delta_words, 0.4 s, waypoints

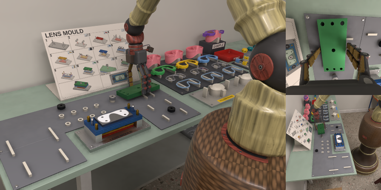R 2 547 1135, 9 99 -10, 64 -14 -76, 96. Base. Camera 573, 2 46 89, 100 -4 0

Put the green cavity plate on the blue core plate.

R right 0 close 27 B500500500
